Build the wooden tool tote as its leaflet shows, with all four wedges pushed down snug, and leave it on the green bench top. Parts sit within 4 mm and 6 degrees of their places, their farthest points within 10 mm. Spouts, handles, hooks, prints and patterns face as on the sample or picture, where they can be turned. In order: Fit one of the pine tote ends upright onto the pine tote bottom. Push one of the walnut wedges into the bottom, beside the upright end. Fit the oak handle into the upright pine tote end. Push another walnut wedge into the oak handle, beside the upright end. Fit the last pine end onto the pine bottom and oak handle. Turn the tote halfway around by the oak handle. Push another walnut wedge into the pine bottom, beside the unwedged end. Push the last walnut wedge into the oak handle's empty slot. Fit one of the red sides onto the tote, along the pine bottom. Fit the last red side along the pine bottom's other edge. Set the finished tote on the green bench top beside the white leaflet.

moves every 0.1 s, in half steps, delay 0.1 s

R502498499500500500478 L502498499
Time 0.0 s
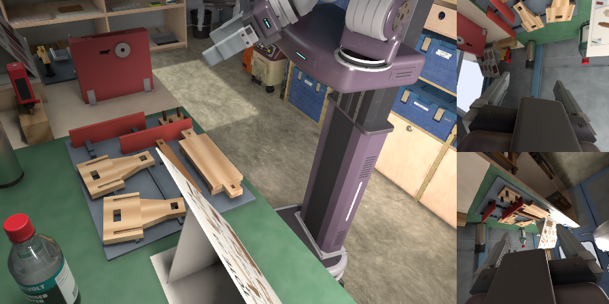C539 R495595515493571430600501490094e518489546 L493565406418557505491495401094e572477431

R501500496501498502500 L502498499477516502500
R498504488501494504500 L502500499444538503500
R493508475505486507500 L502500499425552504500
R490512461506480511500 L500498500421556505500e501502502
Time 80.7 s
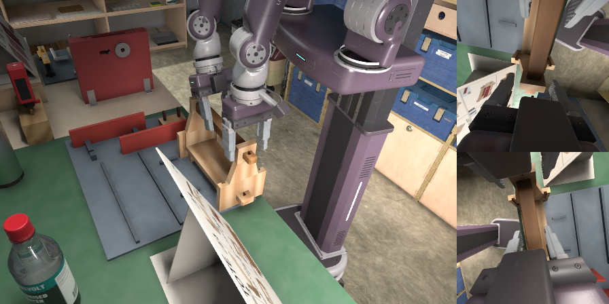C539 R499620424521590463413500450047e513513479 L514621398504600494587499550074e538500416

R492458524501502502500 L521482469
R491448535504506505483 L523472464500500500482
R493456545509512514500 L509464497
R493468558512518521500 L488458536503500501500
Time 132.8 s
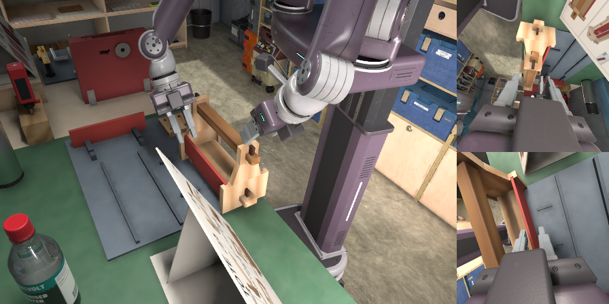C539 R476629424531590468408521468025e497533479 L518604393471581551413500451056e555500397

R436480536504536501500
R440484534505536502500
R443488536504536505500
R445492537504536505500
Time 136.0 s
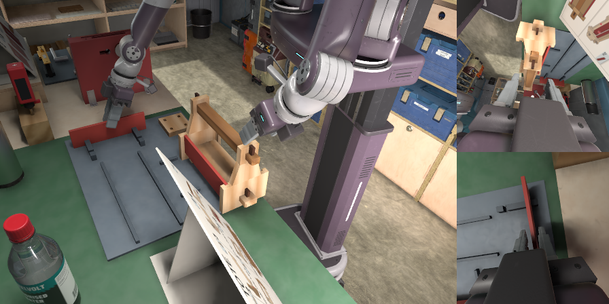C539 R417649462463590479450500587025e481546495 L518604393471581551413500451056e555500397

hold
hold
R501498502500500500475
hold
hold
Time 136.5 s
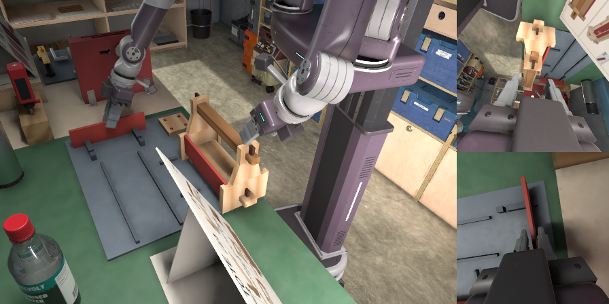C539 R417649462463590479450500587007e481546495 L518604393471581551413500451056e555500397

R503498503
R503496503
R501484502
R503468501
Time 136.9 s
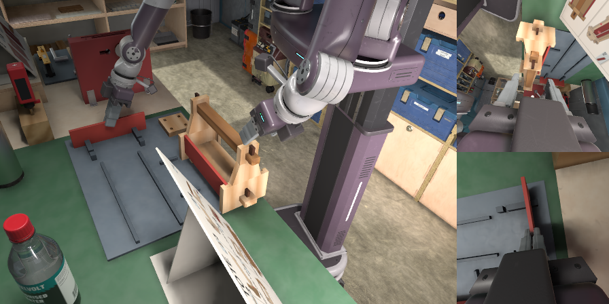C539 R417648462463590479450500587007e481545495 L518604393471581551413500451056e555500397

R511450502499498503500
R525436504499494504500
R545426501502490510500
R564420500503490514500
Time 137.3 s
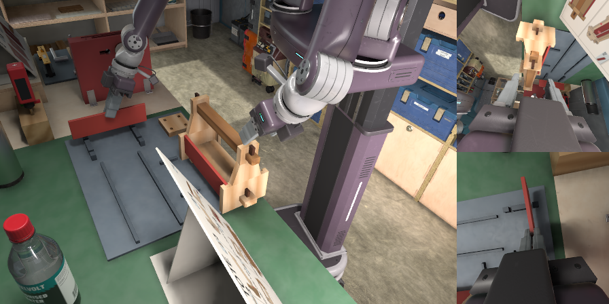C539 R420637462460589478448498585007e486530495 L518604393471581551413500451056e555500397

R575420503503488514500
R578422504503484514500
R575424503501484515500
R577424500500484513500
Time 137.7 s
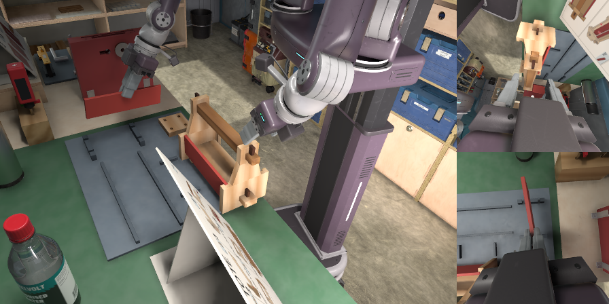C539 R439617462451583474439489579007e498510496 L518604393471581551413500451056e555500397

R579426501502480512500
R583426500502476512500
R586430497504474511500
R590436495504470511500
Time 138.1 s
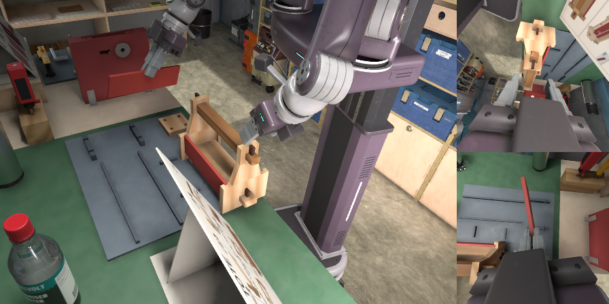C539 R457601461449579467428482567007e513495501 L518604393471581551413500451056e555500397

R588446496503466508500
R583456495504462505500
R575472494505462502500
R568484494506462500500
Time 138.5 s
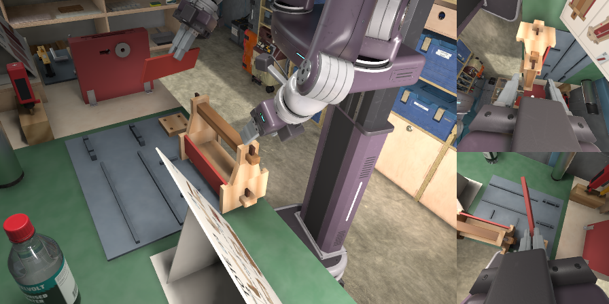C539 R473592460453578458416476548007e526486507 L518604393471581551413500451056e555500397

R562492495508462497500
R556500495507462495500
R551508494506464494500
R547516496505464492500
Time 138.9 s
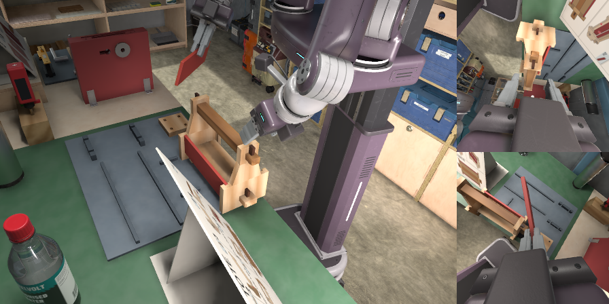C539 R487592459470582451405476518007e528483508 L518604393471581551413500451056e555500397

R542522498507464491500e488510496 Le499500498
R538526499507464491500
R533532499507464491500
R531536497509464488500
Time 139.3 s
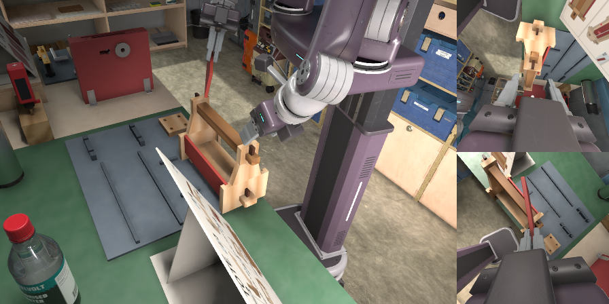C539 R494597458486585450402481494007e524486506 L518604393471581551413499451056e555500397

R527538499509464488500
R525538499509466488500
R525540499509466488500
R527542492509466488500
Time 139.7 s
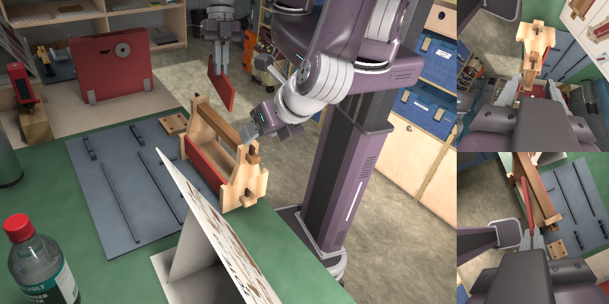C539 R499606457507589455406491467007e514492499 L518604393471581551413499451056e555500397

R534540464507472491500
R540536434506480494500
R542528417503490497500
R541522408
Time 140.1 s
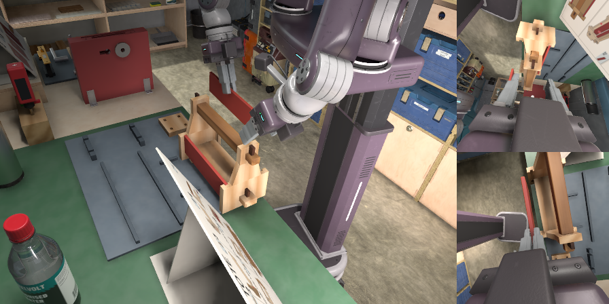C539 R508616444521591464414500449007e513500485 L518604393471581551413499451056e555500397

R527528422
R511536441
R496536465
R491526486
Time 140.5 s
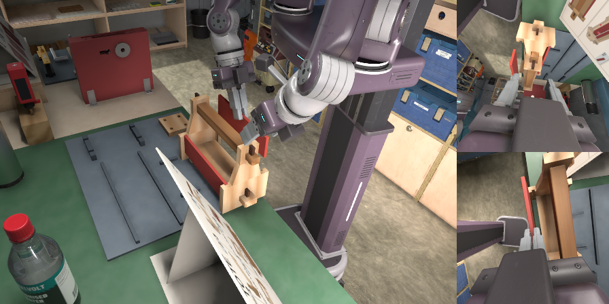C539 R512624430522591464414500449007e515509475 L518604393471581551413499451056e555499397

R493512498
R499502503
hold
hold
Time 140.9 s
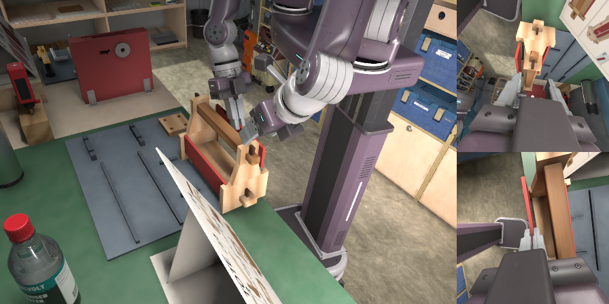C539 R511626429521591463414500449007e514510474 L518604393471581551413500451056e555499397

R499500503501500502509
R499502503503500503500
R499504503503500503500
R501504502503500503500
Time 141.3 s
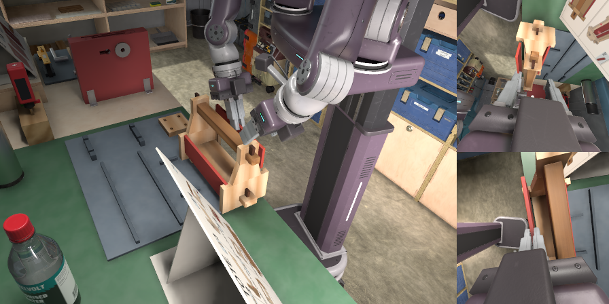C539 R510627429520592465414499449007e514511474 L518604393471581551413500451056e555500397

R503506501
R504508499
R504510499497500499500
R501510502
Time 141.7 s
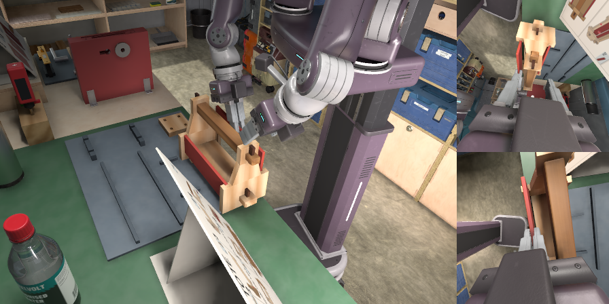C539 R511629429519592465414499449007e514513472 L518604393471581551413500451056e555500397

R499508504495500498509
R500506506495500498500
R500502506
hold
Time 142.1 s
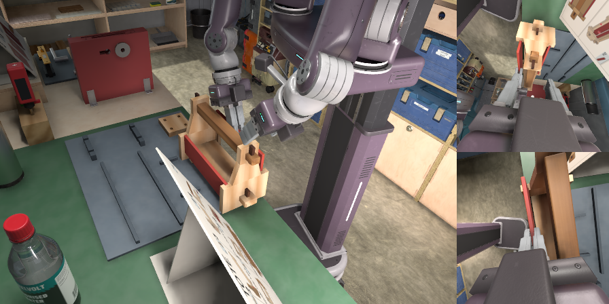C539 R510631429521591463414499449007e513514473 L518604393471581551413500451056e555500397

hold
hold
hold
R501502502497500503500
R500504500495500508500
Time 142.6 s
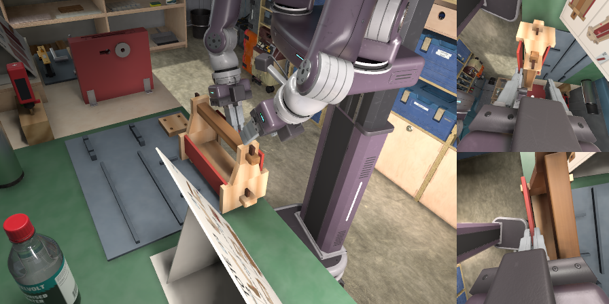C539 R510631429520591463414498449008e513515473 L518604393471581551413500451056e555500397

R500504500491500512500
R501506502490500514500
R499506503491500516500
R499506503491500516500
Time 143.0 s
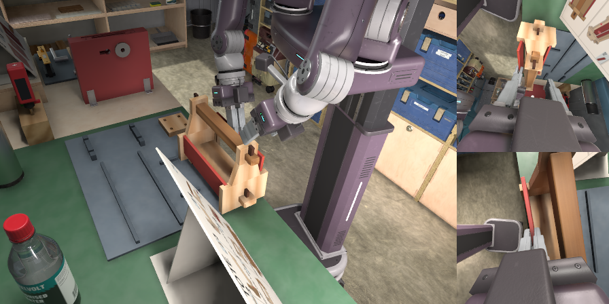C539 R510632429511589457415486449008e515515473 L518604393471581551413499451056e555500397

R499510503492500518509
R499516503492500518500
R499530503494500513509
R499540503498500505509
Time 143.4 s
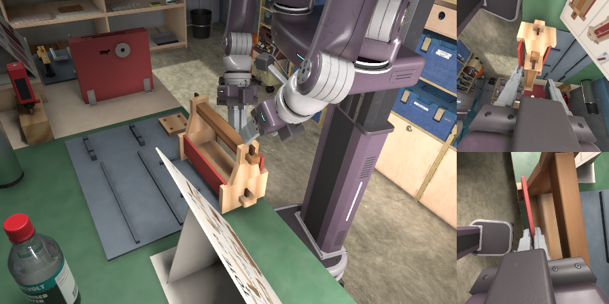C539 R510637429502587451417474451011e518519474 L518604393471581551413499451056e555500397

R499538503
R499530503
R501522502499500503509
R501514502
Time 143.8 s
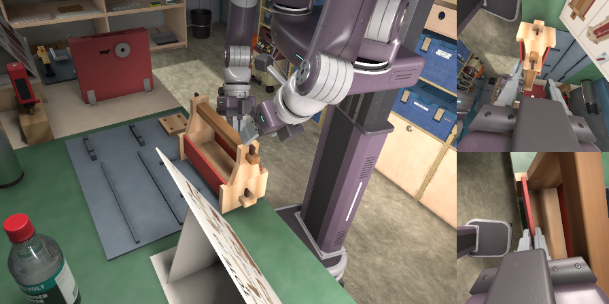C539 R510643429502587451417474451011e517525472 L518604393471581551413500451056e555500397

R503506503
hold
hold
hold
R501500502500500500511
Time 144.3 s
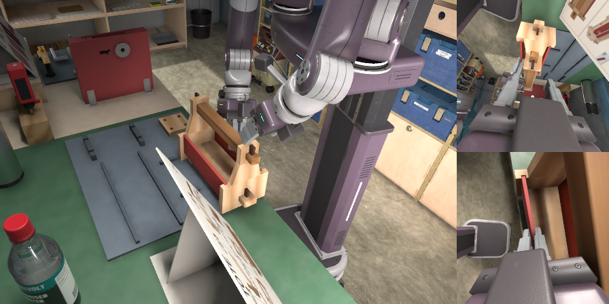C539 R510643429501587451417474451011e517526471 L518604393471581551413500451056e555500397

R501498504 L502498506
R499486509501500497500 L497502514495500498500
R497470514502500495500 L489506527490500495500
R498456524504500492500 L477512547484498491500
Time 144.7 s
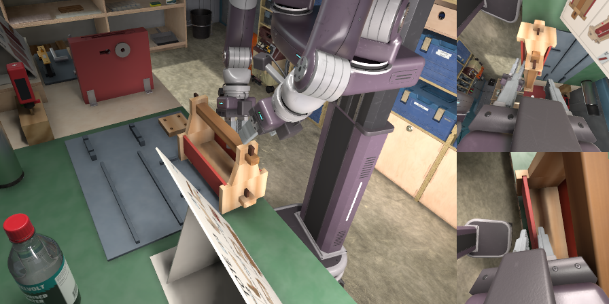C539 R510639431504588452416477451022e516523473 L516605396473584547413500451056e554498400

R503444531505500490538 L466516564478498487500
R520434544504498488500 L460520576472498482500
R533430556502496487500 L459522581470498483500
R523432570501496485500 L462520578471498485500
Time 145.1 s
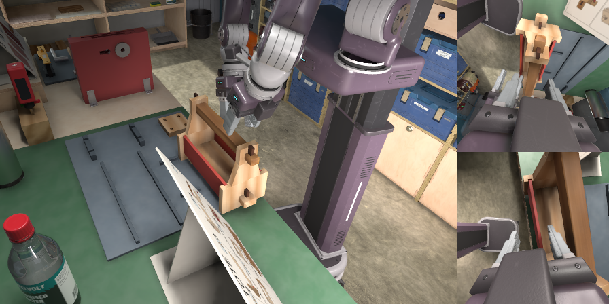C539 R513627440511588454415484449060e516509480 L508610410483594530413501450056e546495414

R499438579500496483500 L465516568474498486500
R468452582501498485500 L472512553481498490500
R444470580502498487500 L481506535489498493500
R428484571503500490500 L493502515
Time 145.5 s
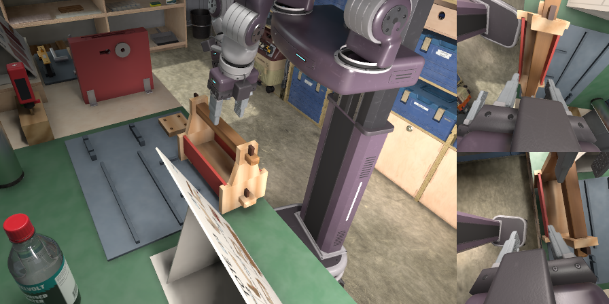C539 R506616457521587455415493448060e509500495 L502613422492598516414501449056e538495424

R421492565504502492500 L499500504498500501500
R425496557504502494500
R431500550503500497500
R447502536501500497500
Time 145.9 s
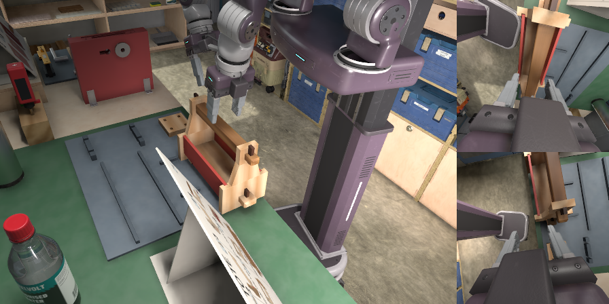C539 R489615469524587456414498448060e499501506 L501613422491599515414500449056e538495424

R466502523
R483500512502502499500
hold
hold
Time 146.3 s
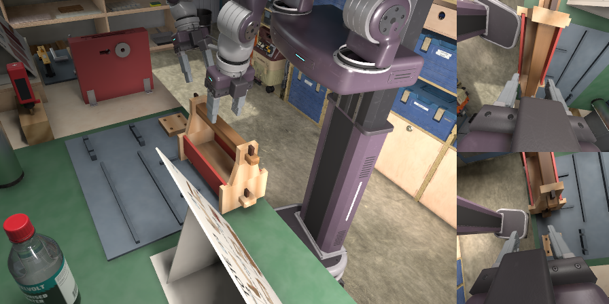C539 R484616473525587457414500449060e496502508 L501613422491599515414500449056e538495424

hold
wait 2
R502498499 L502498499
R501498497
hold
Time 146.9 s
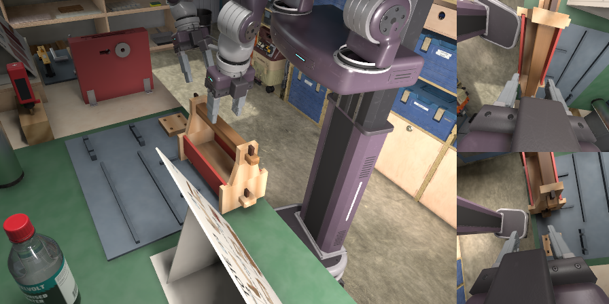C539 R484615472525587457414499449060e496502508 L501613422491599515414500449056e538495424

hold
hold
L499510503500500500494
L497522503
L498532505
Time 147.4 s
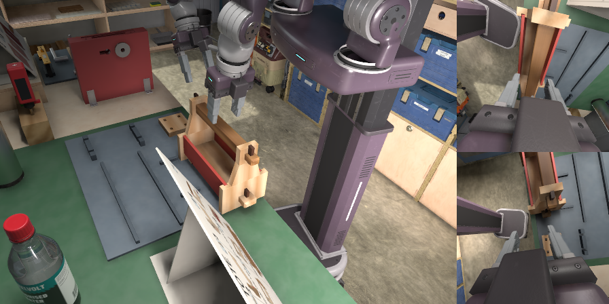C539 R484615472525587457414499449060e496502508 L501615422492599515414500449050e536496424

L498536505
L497532503
L497524503
L499512504
